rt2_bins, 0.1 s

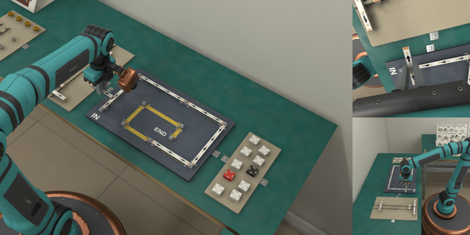R 480 -3 67, 0 1 -100, 97 -24 0, 13. Camera -392 -541 1179, 60 18 -78, 36 -93 7

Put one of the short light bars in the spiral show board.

0 121 112 127 128 128 128 255
